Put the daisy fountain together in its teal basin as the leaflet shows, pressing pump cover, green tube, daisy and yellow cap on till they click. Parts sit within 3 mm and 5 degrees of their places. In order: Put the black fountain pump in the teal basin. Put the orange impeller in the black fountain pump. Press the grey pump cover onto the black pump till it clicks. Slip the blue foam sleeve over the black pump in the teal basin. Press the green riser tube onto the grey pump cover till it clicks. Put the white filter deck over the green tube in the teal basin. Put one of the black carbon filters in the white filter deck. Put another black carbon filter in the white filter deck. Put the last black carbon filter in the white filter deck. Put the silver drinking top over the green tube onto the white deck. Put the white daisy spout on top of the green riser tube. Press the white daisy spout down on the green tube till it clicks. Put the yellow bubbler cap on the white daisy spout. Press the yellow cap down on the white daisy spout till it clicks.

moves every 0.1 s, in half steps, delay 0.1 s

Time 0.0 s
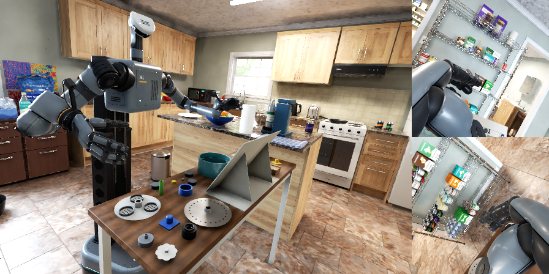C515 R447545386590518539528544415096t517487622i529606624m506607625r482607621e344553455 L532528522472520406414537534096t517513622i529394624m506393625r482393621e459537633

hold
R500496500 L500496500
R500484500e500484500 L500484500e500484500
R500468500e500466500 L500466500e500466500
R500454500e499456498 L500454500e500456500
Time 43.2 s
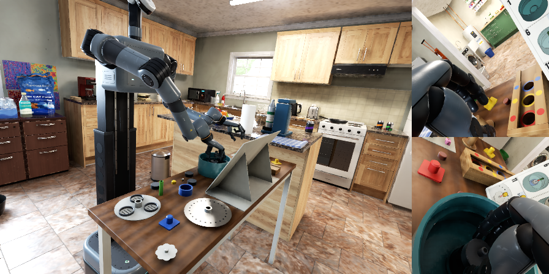C515 R521602509500600501595500531034t516519623i526569625m506569624r487542557e452498447 L558580560542591498411541520029t517476624i526430625m506431624r487460566e440536611

R501510498e493518498
R499508498e493516498
R500508500e494514500
R500508500
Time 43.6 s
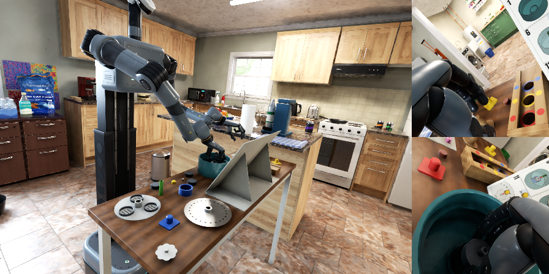C515 R522604508500600501595500531034t516519623i526569625m506569624r487542557e450501447 L558580560542591498411541520029t517476624i526430625m506431624r487460566e440535611

R500508500
R499506498
R500504500
R500504500
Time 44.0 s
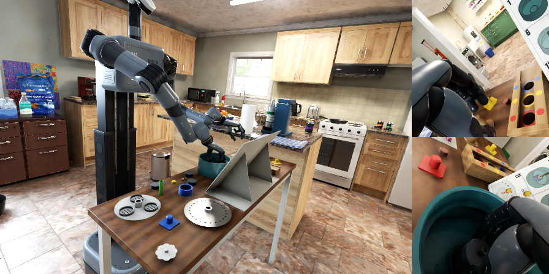C515 R522606508500600501595500531034t516519623i526569625m506569624r487542557e450503447 L558580560542591498411541520029t517476624i526430625m506431624r487460567e440536611

R498506501
R498508501
R500510500
hold
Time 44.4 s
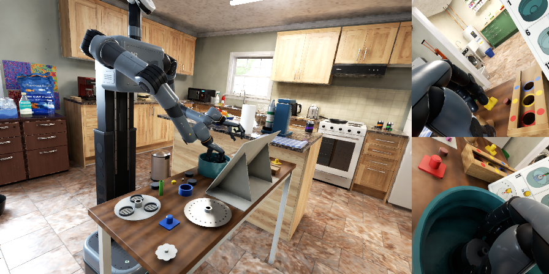C515 R522606509500600501595499531034t516519623i526569625m506569624r487542557e450503448 L558579560542591498411542520029t517476624i526430625m506431624r487460566e440536611

R498510499m500486496r500501500
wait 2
R498506499t501515497i499492498m500493498
R498502499t500501500i500499500m500499500r500499500
R500500500t500499500i500501500m500501500
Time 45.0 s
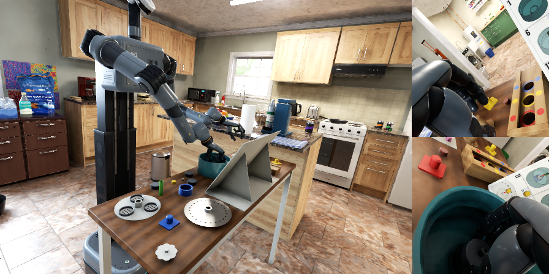C515 R522606508500600501595499531035t516519623i526569625m506570624r486543557e450503447 L558580560542591498411541520029t517476624i526430625m506431624r487460566e440536611

R500498500t500499500i500501500m500501500 L500500500
R498496499t500499500i500502500m500502500
R498488499t500498500i500503500m500503500
R493470492500506500500t500493500i501510500m500509500r500499504
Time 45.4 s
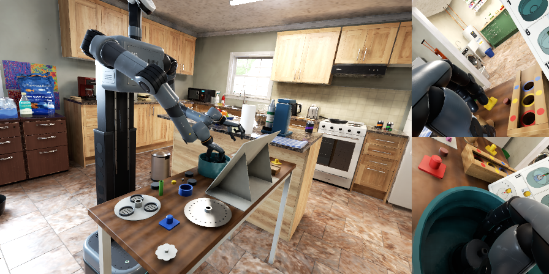C515 R521605508500600501595500531040t516516624i526572625m506572624r487542557e450502447 L558580560542591498411541520029t517476624i526430625m506431624r487460566e440536611

R488450481500514500500t501489500i501514500m500515500r500499505
R478426467501520496500t501486500i502517500m500517500r500499505e493446442
R468412453500522487500t500489500i501513500m500513500r500499506e478448423
R462430440502512470500t500494500e446490407
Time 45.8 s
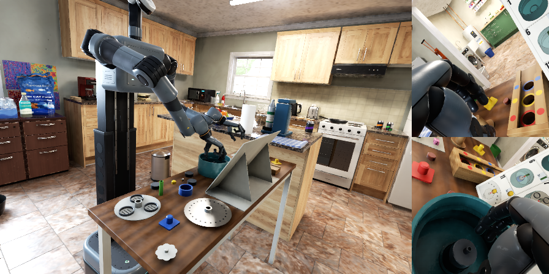C515 R518592503503600501598497520070t517503624i527589625m506589625r487541562e448492434 L558580560542591498411541520029t517476624i526430625m506431624r487460566e440536611

R458462429504502455500r500500503e416536404
R451496412502500451500m500501500e395558412
R443522398500500458500r500500501e391554428
R438532395498504478500e406528442
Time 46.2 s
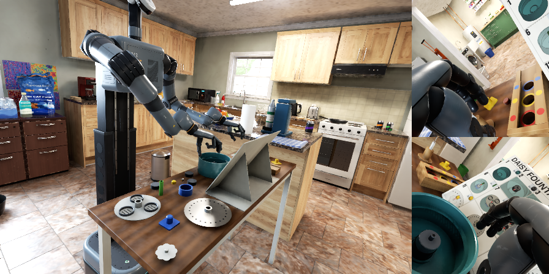C515 R509585486534594502593466516078t517499624i528594625m506594625r487540566e427501415 L558580560542591498411541520029t517476624i526430625m506431624r487460566e440536611

R438534395498512499500e424502454
R445532391499514519500e442472459
R453532391501512533500e463452465
R465538402504512541500e487450479
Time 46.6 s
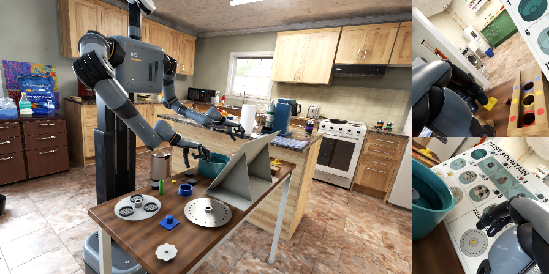C515 R496592461531595498595469509078t517499624i528594625m506594625r487540567e413496405 L558580560542591498411541520029t517476624i526430625m506431624r487460566e440536611

R472548419505512544500e510458493
R479548444502510537500e524472503
R485538471501506525500e528484509
R492522488500502513500e519494507
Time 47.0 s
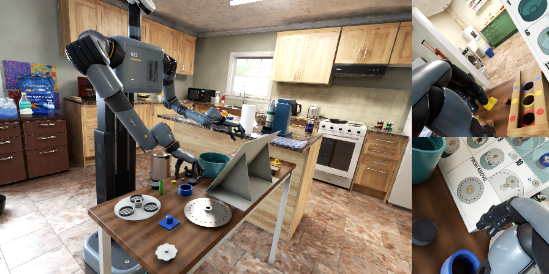C515 R489602446503600500600497501078t517499624i528594625m506594625r487540567e417490405 L558580560542591498411541520029t517476624i526430625m506431624r487460566e440536611

hold
hold
hold
R502520499500502500500
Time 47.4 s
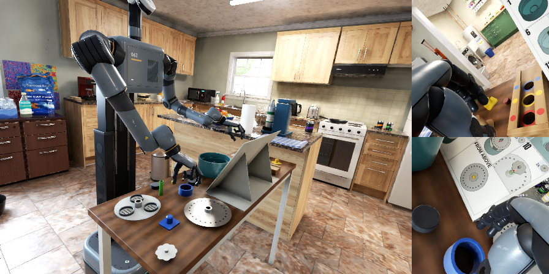C515 R489604445500600500600500500078t517499624i528594625m506594625r487540567e418490406 L558580560542591498411541520029t517476624i526430625m506431624r487460566e440536611

R502542501
R501546502
R499538498
R499522498
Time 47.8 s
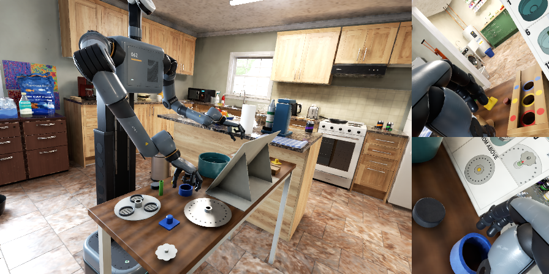C515 R489612445499600500600501500078t517499624i528594625m506594625r487540567e417499408 L558580560542591498411541520029t517476624i526430625m506431624r487460566e440536611

hold
hold
Rt500502500i500499500m500497500
R500500500t500508500i499493500m500492500
Rt500511500i499489500m500488500
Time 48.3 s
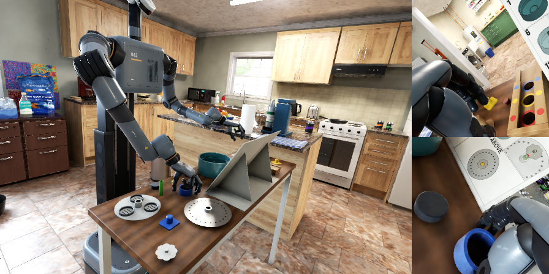C515 R489613445500600500600500500076t517500624i528593625m506592625r487540567e417499408 L558580560542591498411541520029t517476624i526430625m506431624r487460566e440536611

Rt500511500i499490500m500488500
Rt500510500i499490500m500488500
Rt500504500i499491500m500499500
Rt500505499i500500499m500498499r500500499
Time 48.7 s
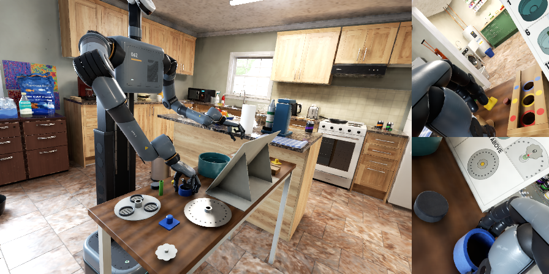C515 R489613445500600500600500500054t517510624i527580625m506580625r487540567e417499408 L558580560542591498411541520029t517476624i526430625m506431624r487460567e440536611

Rt501513499i500498499m500496498r500500497
Rt502519498i500495499m500492498
Ri500493500r500500497
Rt501519498i499490499m500488498r500500497
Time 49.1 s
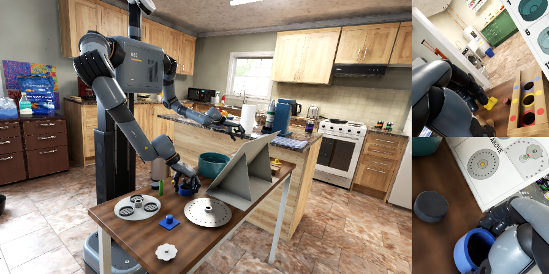C515 R489613445500600500600500500053t517512623i527581624m506581624r487540564e417499408 L558580560542591498411541520029t517476624i526430625m506431624r487460566e440536611

Rr500500497
Rr500500497
R501496502r500500497
R507482508
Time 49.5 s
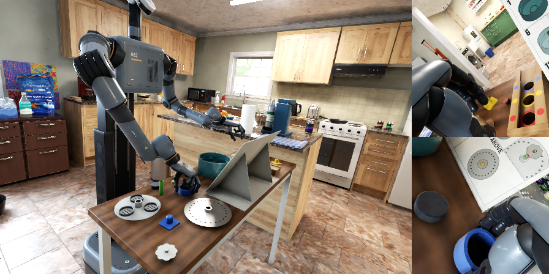C515 R489613445500600500600500500053t517511624i527580624m506580624r487540560e417499408 L558580560542591498411541520029t517476624i526430625m506431624r487460566e440536611

R514464519r500501498e521466500
R523438535e534444503
R531416549502496499500e543426506
R533410563501492502500r500501499e548420513
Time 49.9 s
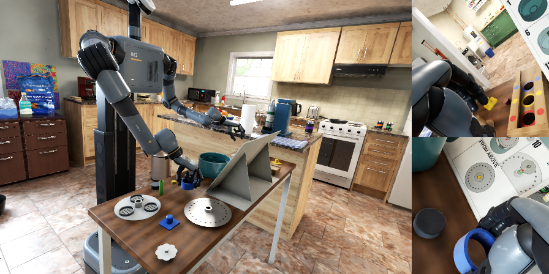C515 R493603451500600500600500500053t517511624i527580624m506580624r487541558e424488409 L558580560542591498411541520029t517476624i526430625m506431624r487460566e440536611

R535412577501490502500e553428526
R535436592500488500500e559448539 Le501496502
R543460604500484500500
R547486609498484501500
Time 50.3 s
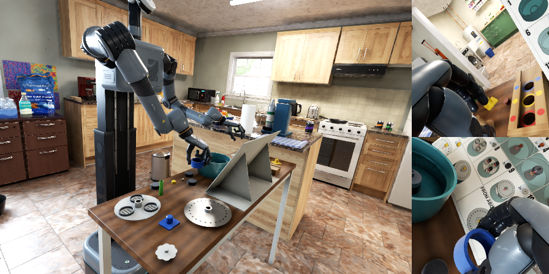C515 R501587469500600500600500509053t517511624i527580624m506580624r487542557e437477417 L558580560542591498411541520029t517476624i526430625m506431624r487460567e440535611

R553502611500486500500e569512578
R554514613500488500500e562520584
R555518609499488498500e552530587
R547530590501492498500e534550573
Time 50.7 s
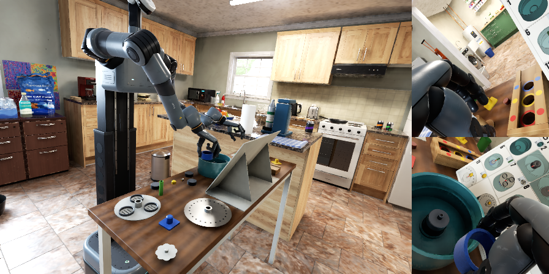C515 R513588494499600500598501519053t517511624i527580624m506580624r487542557e451481435 L558580560542591498411541520029t517476624i526430625m506431624r487460566e440536612

R540544572501494498500e512576555
R527548544e498580536
R516542520e492560523
R506526507e495534512
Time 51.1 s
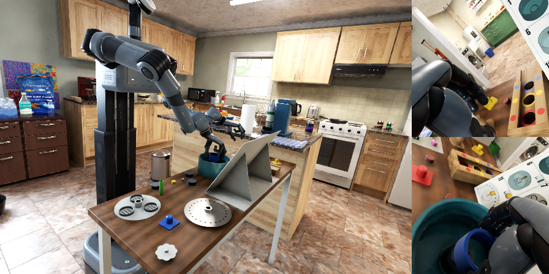C515 R521597507500600500597500523053t517511624i527580624m506580624r487542557e452495445 L558580560542591498411541520029t517476624i526430625m506431624r487460566e440535611

R501508502e496512501
Re496504495
hold
hold
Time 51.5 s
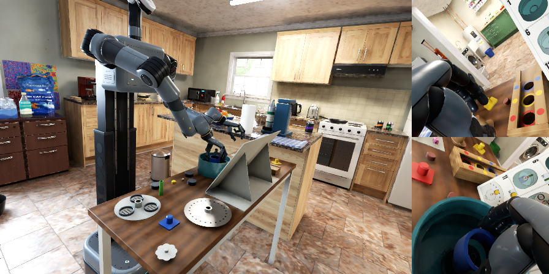C515 R521599508500600500597500523053t517511624i527580624m506580624r487542557e452497445 L558580560542591498411541520029t517476624i526430625m506431624r487460567e440535611

R499504498498500501500
R498510499496500501500
R498510499
R498510501
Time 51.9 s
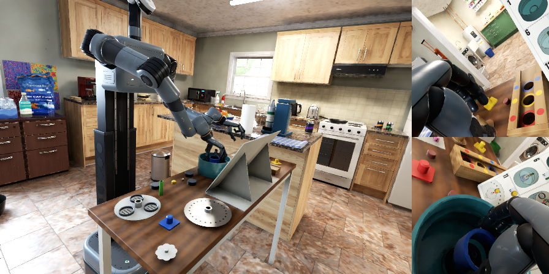C515 R521600508500600499597501523053t517511624i527580624m506580624r487542557e452497446 L558580560542591498411541520029t517476624i526430625m506431624r487460566e440535611

R500510500
R500512500
R500512500
R498510501e494518500
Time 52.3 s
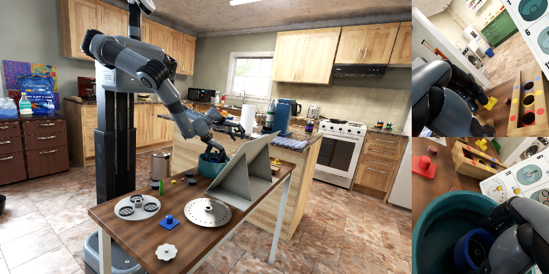C515 R521603508500600499597501523053t517511624i527580624m506580624r487542557e451500447 L558580560542591498411541520029t517476624i526430625m506431624r487460567e440535611

R499510498e491522496
R499510498e491520498
R500510500
R500510500
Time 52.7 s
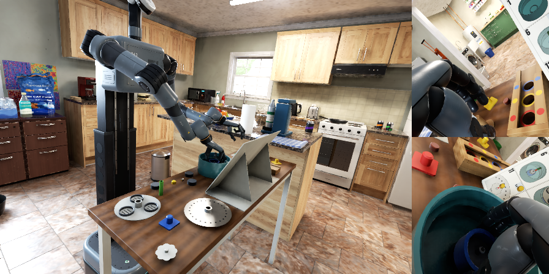C515 R521605508500600499597501523053t517511624i527580624m506580624r487542557e449504447 L558580560542591498411541520029t517476624i526430625m506431624r487460566e440535611

R500510500
R500512500
R500512500
R498510501
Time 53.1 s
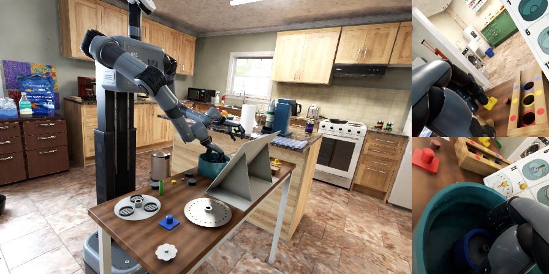C515 R521607508500600499597501523053t517511624i527580624m506580624r487542557e449506448 L558580560542591498411541520029t517476624i526430625m506431624r487460566e440535611

R498510501
R500510500
R500508500
R500506500
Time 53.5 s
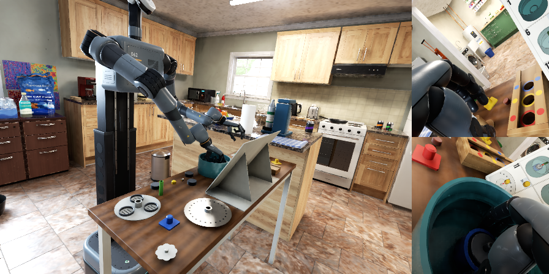C515 R521610508500600499597501523053t517511624i527580624m506580624r487542557e448508449 L558580560542591498411541520029t517476624i526430625m506431624r487460566e440535611

R499504498
R499504498
hold
hold
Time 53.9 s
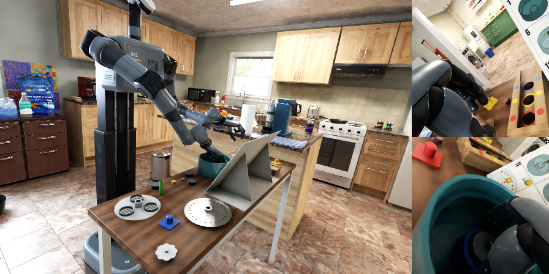C515 R521610508500600499597501523053t517511624i527580624m506580624r487542557e448508449 L558580560542591498411541520029t517476624i526430625m506431624r487460566e440535611

Rt501515499i500493500m500492499r500501500
R500500500t500505500i500498500m500497500
R500498500t500499500i500501500m500501500r500499500
Rt500499500i500501500m500501500r500499500
R500494500t500498500i500502500m500502500
R498488499t500498500i500502500m500502500
R496470495t500495500i501505500m500506500r500500502
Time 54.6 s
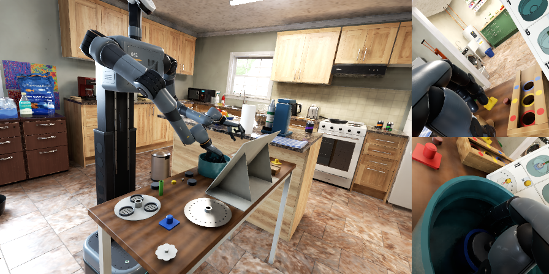C515 R521609508500600499597501523058t516508624i527583625m506583625r487542557e448507448 L558580560542591498411541520029t517476624i526430625m506431624r487460566e440535611

R491450490t500495500i501506500m500507500r500499505
R481426478501502496500r500499505e503440445
R468412463502502491500r500499506
R451422439501504481500r500500505
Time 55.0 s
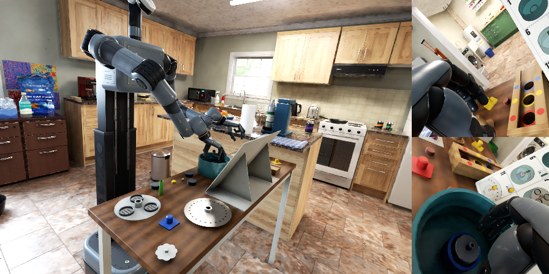C515 R517594503504600499598497522069t516504624i527589625m506590625r487540563e448496436 L558580560542591498411541520029t517476624i526430625m506431624r487460567e440535611

R433442422502508472500e422496390
R421470408504510465500t501500500r500500502e397526397
R416492404505512461500e382538411
R414506404504514465500e381532428
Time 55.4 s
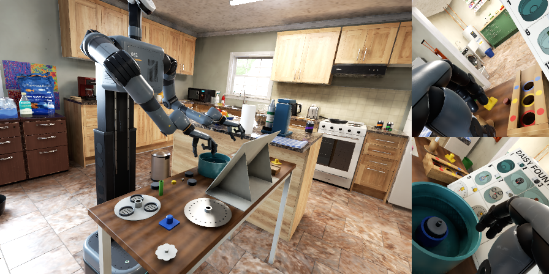C515 R502585484529596500595471514070t517503624i527589625m506590625r487540567e426499414 L558580560542591498411541520029t517476624i526430625m506431624r487460566e440535611

R417510408502516472500e388520445
R419512407500518487500e402502456
R421514407501520502500e417482464
R424520405504520520500e430462468
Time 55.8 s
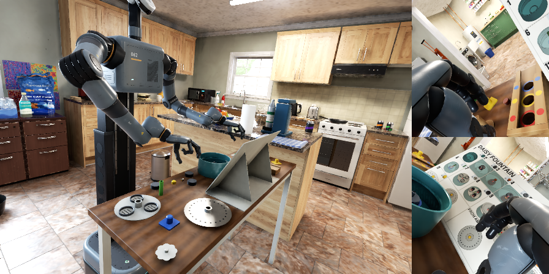C515 R484587463539592496592461501070t517503624i527589625m506590625r487540567e405499404 L558580560542591498411541520029t517476624i526430625m506431624r487460566e440535611

R426526405506518534500e442446471
R434528411505514540500e456442477
R440526417508512541500e466442483
R454522436508510535500e485452490
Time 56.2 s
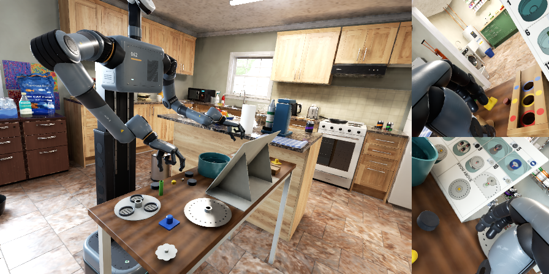C515 R468593444512599498599488488070t517503624i527589625m506590625r487540567e394488398 L558580560542591498411541520029t517476624i526430625m506431624r487460566e440535611

R469516457505508526500e494470495
R485508477502504514500
hold
R500500500498500501500
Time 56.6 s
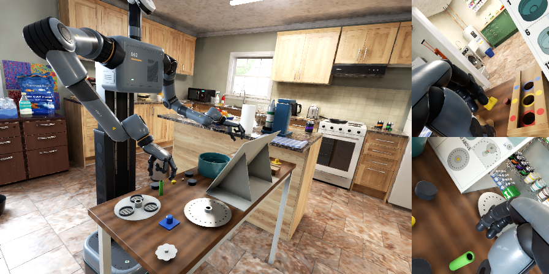C515 R464595438500600501599500485070t517503624i527589625m506590625r487540567e393483398 L558580560542591498411541520029t517476624i526430625m506431624r487460566e440535611

hold
hold
R502520499t500502500i500497500m500497500
R501540498t500508500i499491500m500492500
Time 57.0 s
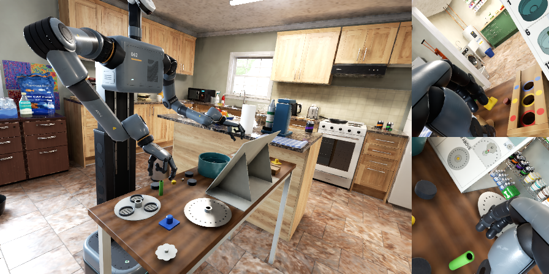C515 R464597438500600500599500485069t517504624i527588625m506589625r487540567e394485398 L558580560542591498411541520029t517476624i526430625m506431624r487460566e440535611

R501542498t500512500i499488500m500488500
R500536500t500511500i499488500m500488500
R500520500t500510500i500495500m500490500
R498506501t500508500i500495500
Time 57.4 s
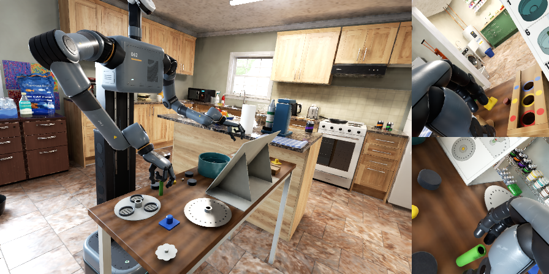C515 R464604438500600500599500485042t517517624i526575625m506575625r487540567e395491399 L558580560542591498411541520029t517476624i526430625m506431624r487460567e440535611

R500500500t500502500m500497500
Ri500499500
Rt500503499i500498500m500496499r500500499
Rt500505500i500495500m500495500r500500501
Rm500495500r500500501
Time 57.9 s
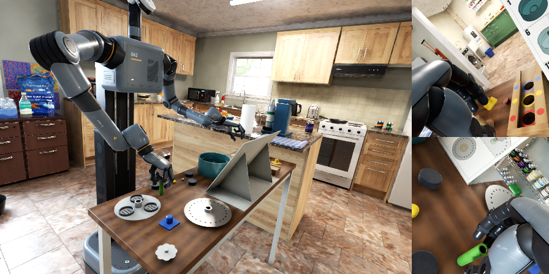C515 R464604438500600500599500485031t517522623i526571625m506569624r487540566e395491399 L558580560542591498411541520029t517476624i526430625m506431624r487460566e440535611

Rt500504500i500495500m500495500
Rt500504500i500495500m500495500
Rt500504500i500495500m500495500r500500499
Rt500504500i500495500m500495500
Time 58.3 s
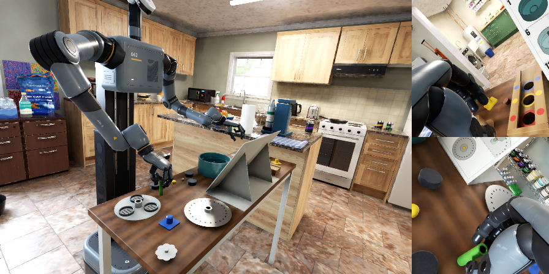C515 R464604438500600500599500485020t517527624i525564625m506563625r487540567e395491399 L558580560542591498411541520029t517476624i526430625m506431624r487460566e440535611

Rt500504500i500495500m500495500
Rt500505500i499495500m500495500
Rt500505500i499494500m500495500
Rt500502500i499494500m500495500
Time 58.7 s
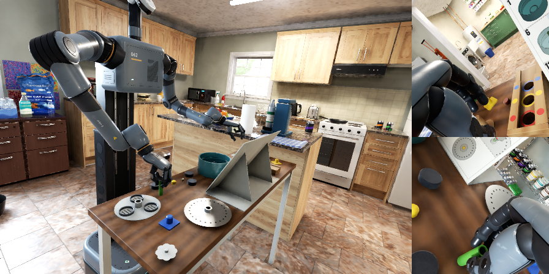C515 R464604438500600500599500485010t517531624i525559625m506557625r487540566e395491399 L558580560542591498411541520029t517476624i526430625m506431624r487460566e440535611

Rt500503499i500498499m500498499
Rt501510497i500496498m500497498r500500498
Rt501517495i500494497m500495497r500500497
Rt501517495i499492497m500494497r500500497
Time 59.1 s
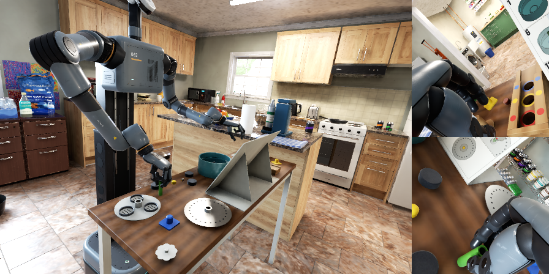C515 R464604437500600500599500485007t517533623i524558625m506555625r487540565e395491399 L558580560542591498411541520029t517476624i526430625m506431624r487460566e440535611

Ri499491497m500493497r500500497
Rt502515495r500500497
Rr500500497
Rr500500497
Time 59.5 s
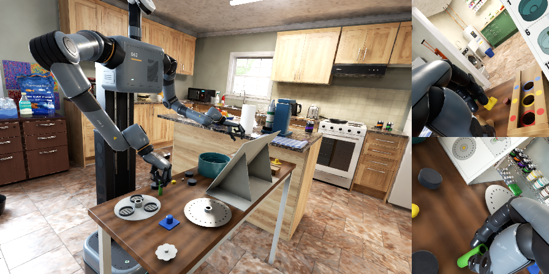C515 R464604438500600500599500485006t517534623i524558625m506555625r487540561e395491399 L558580560542591498411541520029t517476624i526430625m506431624r487460566e440535611

R501498502
R504486507i499490496r500501498e512486499
R510470514
R521448527
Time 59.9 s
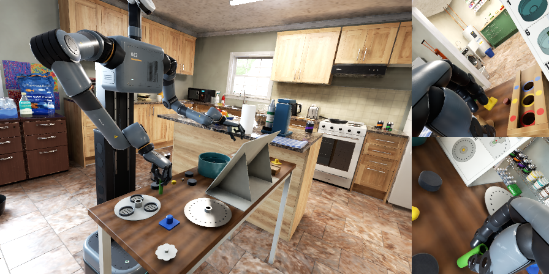C515 R465601439500600500599500485006t517534623i524558625m506555625r487541558e397489399 L558580560542591498411541520029t517476624i526430625m506431624r487460566e440535611

R528428540500498500500r500501499
R540418551e538450501
R548418563498496501500
R557428575498492501500
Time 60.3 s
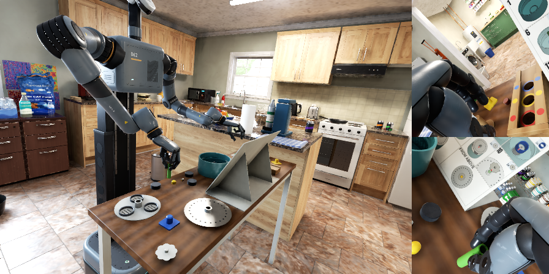C515 R474584450501600500599499487006t517534623i524558625m506555625r487542557e404479399 L558579560542591498411542520029t517476624i526430625m506431624r487460566e440535611

R563446580501488502500e576476524
R569460586501486502500e592480536
R572474589500484500500e592492544
R574492591499482498500e586504552
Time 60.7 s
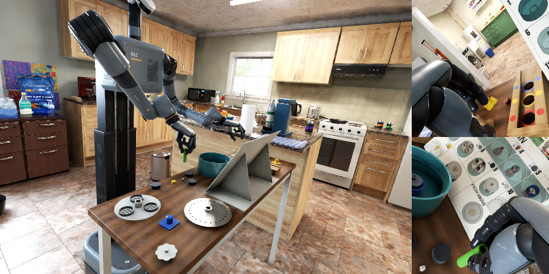C515 R489575468499600500600501497006t517534623i524558625m506555625r487542557e423475407 L558580560542591498411541520029t517476624i526430625m506431624r487460566e440536611

R574504591499480498500e584514559
R574512591500478500500e577520565
R574514589502478499500e570520569
R571514587501480498500e563520571
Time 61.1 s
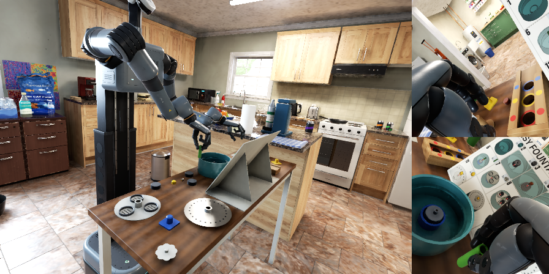C515 R505577489499600500599501513006t517534623i524558625m506555625r487542557e441478421 L558580560542591498411541520029t517476624i526430625m506431624r487460566e440535611

R568518584501482496500e552528572
R559526572501488496500e541534567
R546536557501494498500e531540562
R530538539
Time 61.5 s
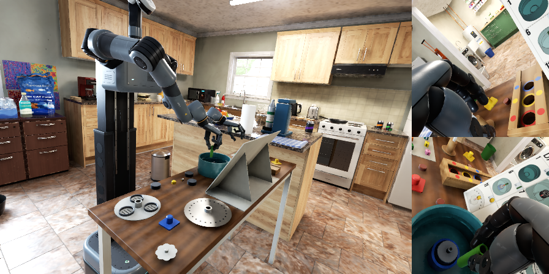C515 R518583505501600500597500523006t517534623i524558625m506555625r487542557e451485437 L558580560542591498411541520029t517476624i526430625m506431624r487460566e440535611

R519528524
R511516509
hold
R500500500
